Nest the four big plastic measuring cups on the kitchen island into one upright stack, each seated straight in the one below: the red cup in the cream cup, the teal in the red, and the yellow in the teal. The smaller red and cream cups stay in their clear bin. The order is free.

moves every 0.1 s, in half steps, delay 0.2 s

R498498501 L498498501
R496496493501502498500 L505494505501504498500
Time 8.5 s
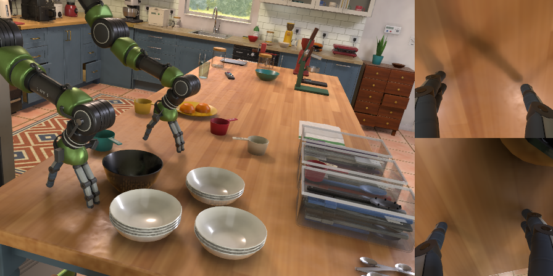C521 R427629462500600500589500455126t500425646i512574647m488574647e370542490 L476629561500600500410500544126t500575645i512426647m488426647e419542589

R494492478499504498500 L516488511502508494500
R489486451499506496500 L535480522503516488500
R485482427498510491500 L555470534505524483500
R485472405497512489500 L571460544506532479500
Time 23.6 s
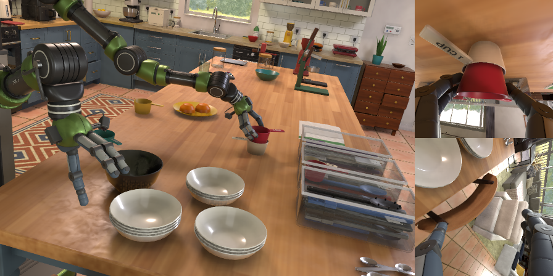C521 R460587404559568455553426458126t500425646i512574647m488574647e372566472 L564615578559571461556499583071t500544646i512457647m488456647e436566603

L498506501t500499500i500501500m500501500
L498506501t500501500i500499500m500499500
Lt500502500i500498500m500498500
Lt500504500i500496500m500496500
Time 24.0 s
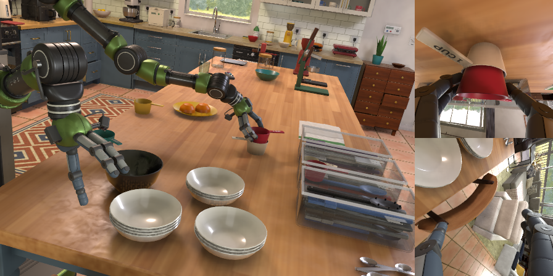C521 R459587404559568455553426458126t500425646i512574647m488574647e372566472 L564617578559570461556499583072t500545646i512457647m488455647e436566603

Lt500505500i500495500m500495500
Lt500509500i500489500m500492500
Li500489500m500494500
Li500490500
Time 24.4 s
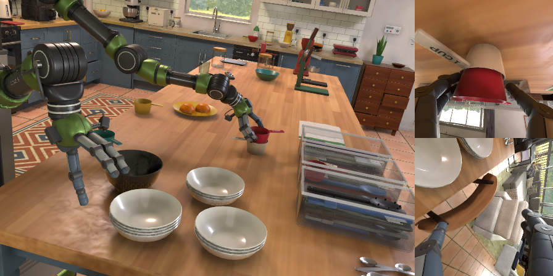C521 R460587404559568455553426458126t500425646i512574647m488574647e372566472 L564617578559571461556499583083t500551646i512451647m488449647e436565603

L496496501i500498500
Li500502500
L491488504t500506500i500497500m500494500
L485474508
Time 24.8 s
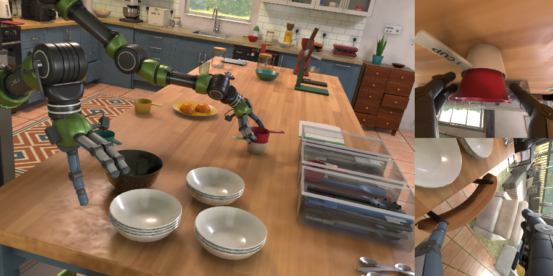C521 R460587404559568455553426458126t500425646i512574647m488574647e372566472 L564617578559571461556499583093t500555646i512444647m488446647e436566603

L473456513
L459436520502498499500
L435426517
L406422511505498497500
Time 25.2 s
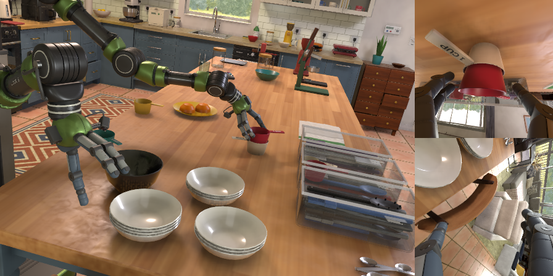C521 R460587404559568455553426458126t500425646i512574647m488574647e372566472 L561612580560571462555499583103t500560646i512441647m488441647e432571604

L382430501507498498500
L363444491507498498500
L355458483506498500500
L351470477506500500500
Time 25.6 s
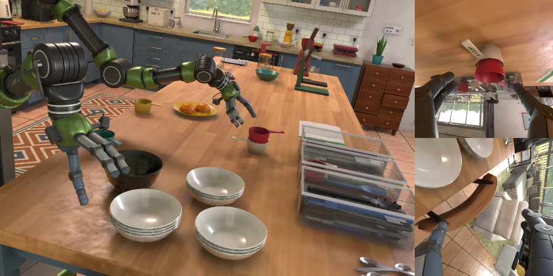C521 R459587404559568455553426458126t500425646i512574647m488574647e372566472 L545601581561571465554495584103t500561646i512440647m488441647e419584605

L350480473506500502500
L350488471506502502500
L351492469506502502500
L351496469506502502500
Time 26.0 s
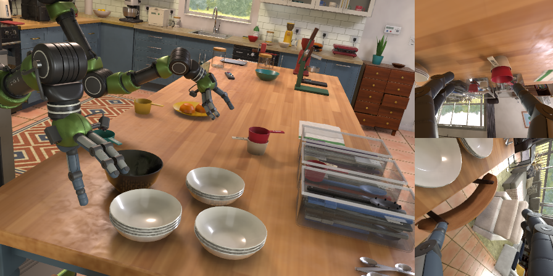C521 R459587404559568455553426458126t500425646i512574647m488574647e372566472 L521597577561572467554492584103t500561646i512440647m488441647e403595604

L351498467506502502500
L351502467503504503500
L351504467503504503500
L351506467503506503500
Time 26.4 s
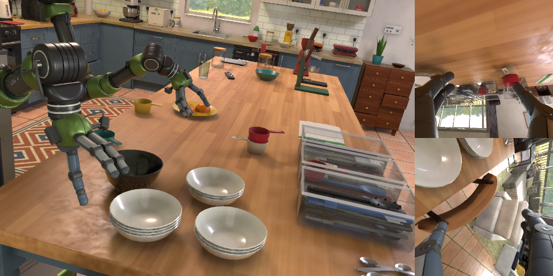C521 R459587404559568455553426458126t500425646i512574647m488574647e372566472 L498596572560573469555490583103t500561646i512440647m488441647e387602606

L351506467503506503500
L353508470503508503500
L353510470501508504500
L353514470501510504500
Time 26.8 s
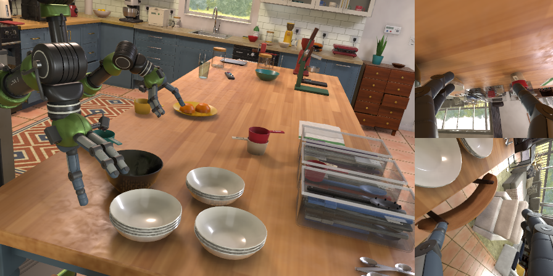C521 R459587404559568455553426458126t500425646i512574647m488574647e372566472 L474597566559575468557489581103t500561646i512440647m488441647e372606610

L353516470500510506500
L353520470500512506500
L355524470498514506500
L356528473496516505500
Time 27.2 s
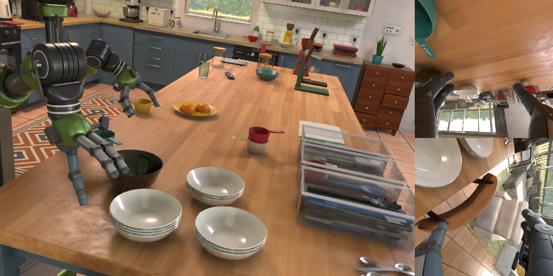C521 R459587404559568455553426458126t500425646i512574647m488574647e372566472 L451600561555576466562490578103t500561646i512440647m488441647e360607619

L364536473494520507500
L378546475492522508500
L405552476492522508500
L437554481492518508500
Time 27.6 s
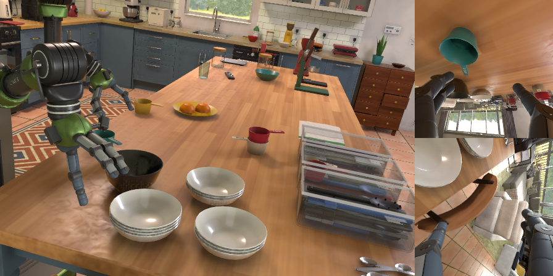C521 R459587404559568455553426458126t500425646i512574647m488574647e372566472 L429605557549577459569494572103t500561646i512440647m488441647e352605632

L466544487492514506500
L486528492
hold
L496504499
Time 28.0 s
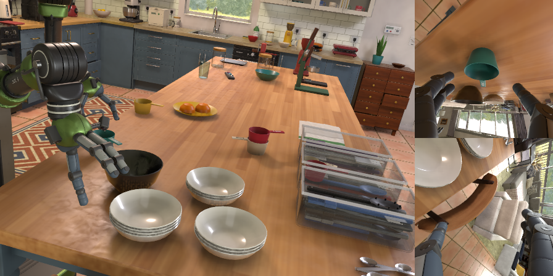C521 R459587404559568455553426458126t500425646i512574647m488574647e372566472 L421612554543577453575499566103t500561646i512440647m488441647e350604639

hold
hold
L506516493t500497500i500504500m500503500
L513532485t500496500m500504500
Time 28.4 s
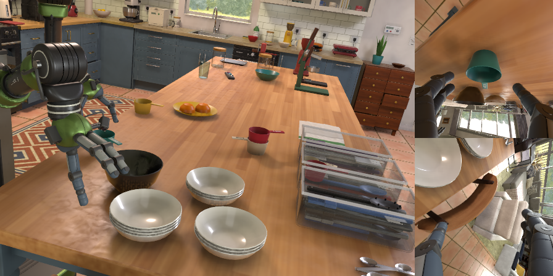C521 R459587404559568455553426458126t500425646i512574647m488574647e372566472 L421613553542577451575500566103t500561646i512440647m488441647e349603641

L518546478t500496500i500505500m500504500
L519550476t500493500i500508500m500508500
L515550481t500489500i500512500m500512500
L510544486t500489500i500512500m500512500
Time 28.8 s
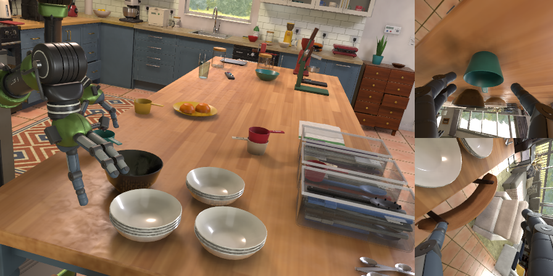C521 R459587404559568455553426458126t500425646i512574647m488574647e372566472 L423619550542577452575500566092t500555646i512446647m488446647e350604639

L504530495t500489500i500511500m500512500
L501516498t500499500i500499500m500501500
L499506502t500498500i500499500m500501500
Lt500499500
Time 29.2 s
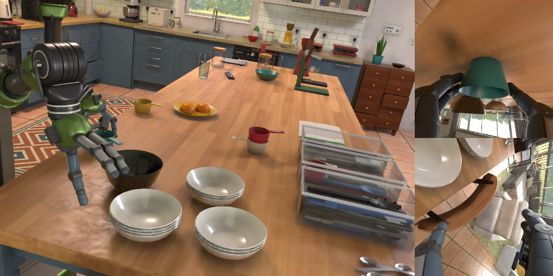C521 R459587404559568455553426458126t500425646i512574647m488574647e372566472 L425624549542577451575500566072t500546646i512458647m488455647e350604638

Lt500495500i500504500m500505500
hold
Li500504500m500506500
Lt500495500i500503500m500506500
L499500502
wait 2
L501484502
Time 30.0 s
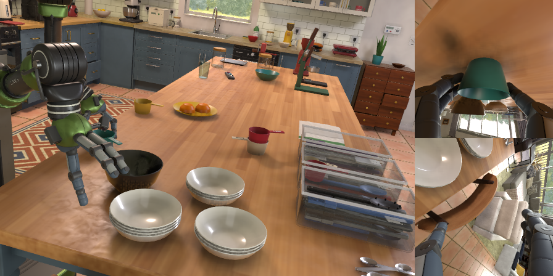C521 R459587404559568455553426458126t500425646i512574647m488574647e372566472 L425625549542577451575500566070t500544646i512459647m488456647e350604638

L503464503
L518434503500496500500
L534412505500494500500
L568406510500490500500
L597412516500486500500
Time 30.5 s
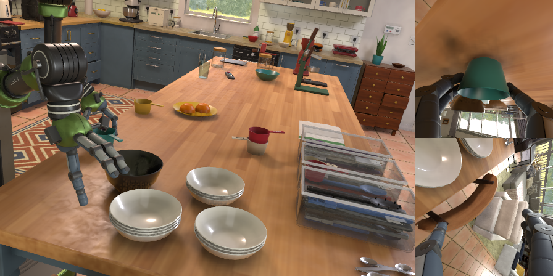C521 R459587404559568455553426458126t500425646i512574647m488574647e372566472 L427619549543577452575500566070t500544646i512459647m488456647e351605634

L621430521500484500500
L634444525501482498500
L642460527501482498500
L646468528501482498500
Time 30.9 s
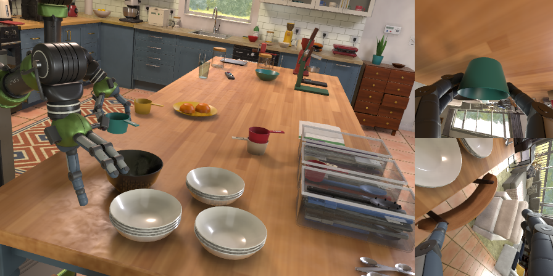C521 R459587404559568455553426458126t500425646i512574647m488574647e372566472 L442606551545577455570500571070t500544646i512459647m488456647e359607620

L647474530501484498500
L647478530501484498500
L647482532500486500500
L647486530498486499500
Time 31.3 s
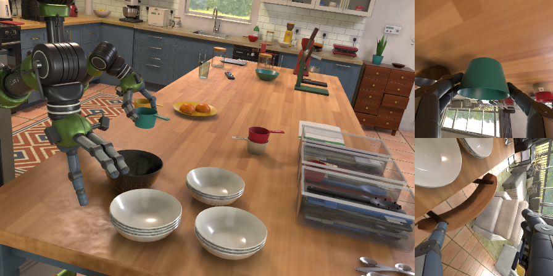C521 R459587404559568455553426458126t500425646i512574647m488574647e372566472 L465601555549577460563500577070t500544646i512459647m488456647e372605609

L649488533500486500500
L649490533501486498500
L648492535501488498500
L646492534501488498500
